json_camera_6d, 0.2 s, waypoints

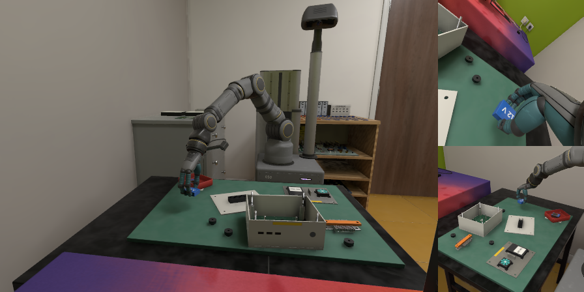R -83 132 702, 1 98 21, -47 19 -87, 26, tips 13 19 104, 20 58 105, 6 58 105. Base. Camera 1010, 0 -98 -21
{"arm": {"position": [-0.083, 0.132, 0.702], "rotation": [0.885, 0.089, -0.457, -0.465, 0.188, -0.865], "gripper": 0.026, "thumb": [0.013, 0.019, 0.104], "index": [0.020, 0.058, 0.105], "middle": [0.006, 0.058, 0.105]}, "base": [0.000, 0.000, 0.000]}

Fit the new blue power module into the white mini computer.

{"arm": {"position": [-0.046, 0.075, 0.671], "rotation": [0.929, 0.069, -0.364, -0.370, 0.196, -0.908], "gripper": 0.011, "thumb": [0.014, 0.034, 0.100], "index": [0.019, 0.050, 0.103], "middle": [0.005, 0.051, 0.103]}, "base": [0.000, 0.000, 0.000]}
